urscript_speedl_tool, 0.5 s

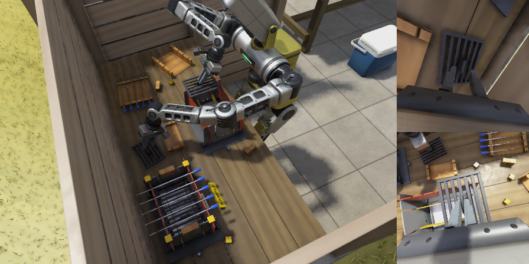R -23 872 874, -44 88 -16, -39 -3 92, 8. L -274 1034 629, -30 93 -22, -76 -37 -53, 30. Base. Camera 1096, -3 83 56, 100 4 0

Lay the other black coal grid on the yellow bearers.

speedl(in_tool([-0.049, -0.050, 0.018, 0.04, -0.01, 0.02]), a=5) # right
rq_move(255) # right
speedl(in_tool([0.000, 0.000, 0.000, 0.00, 0.00, 0.00]), a=5) # left
rq_move(185) # left
set_base([0.000, 0.000, 0.000])
